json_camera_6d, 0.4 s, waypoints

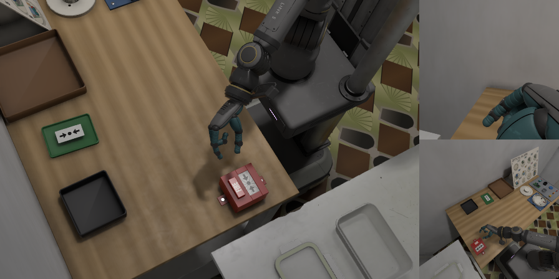R 42 28 1195, 16 93 32, -89 28 -36, 19, tips 13 17 105, 13 61 106, 5 36 62. Base. Camera 1232, 10 -43 -90
{"arm": {"position": [0.042, 0.028, 1.195], "rotation": [0.426, 0.226, -0.876, -0.891, 0.275, -0.362], "gripper": 0.019, "thumb": [0.013, 0.017, 0.105], "index": [0.013, 0.061, 0.106], "middle": [0.005, 0.036, 0.062]}, "base": [0.000, 0.000, 0.000]}

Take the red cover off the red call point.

{"arm": {"position": [0.069, 0.056, 1.236], "rotation": [0.439, 0.360, -0.823, -0.869, 0.402, -0.288], "gripper": 0.018, "thumb": [0.013, 0.017, 0.105], "index": [0.013, 0.061, 0.106], "middle": [0.005, 0.036, 0.062]}, "base": [0.000, 0.000, 0.000]}
